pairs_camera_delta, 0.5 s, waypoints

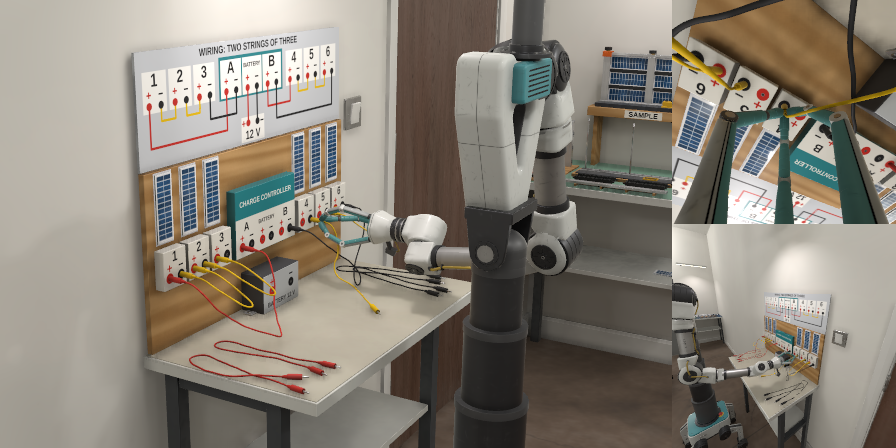R -31 -9 2463, -86 -11 50, -51 24 -83, 1, tips 0 -7 198, 8 6 198, -3 3 198. Base. Camera 1631, 0 -96 -27

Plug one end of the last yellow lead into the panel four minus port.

position x=-15 y=-3 z=+9 grip=+12 thumb thumb_x=+0 thumb_y=+15 thumb_z=-6 index index_x=-19 index_y=-12 index_z=-9 middle middle_x=+18 middle_y=-11 middle_z=-9 | base forward=+0 left=+0 turn_left=+0.0
